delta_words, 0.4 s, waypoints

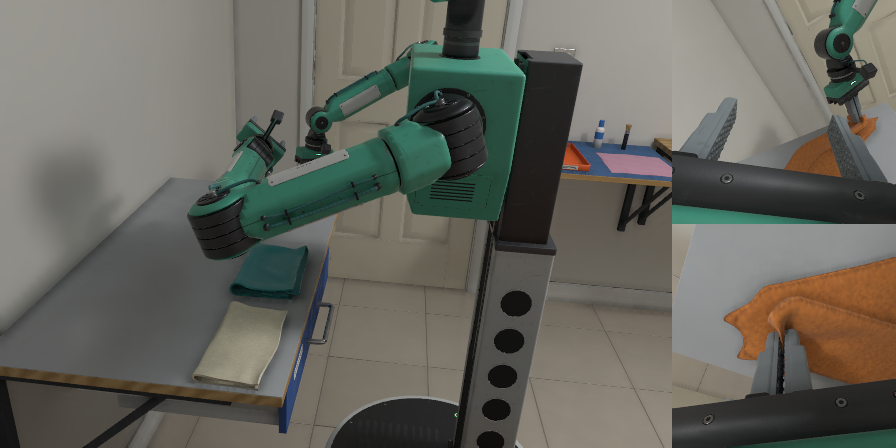R -50 684 1816, -9 99 -5, -85 -11 -52, 3. L -154 430 1499, 5 1 100, 77 64 -4, 80. Base. Camera 1523, 2 41 91, 100 -4 0

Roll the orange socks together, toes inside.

R right 9 down 17 away 5 tipaway 0 open 31 L left 2 down 1 tipaway 0 B500500500
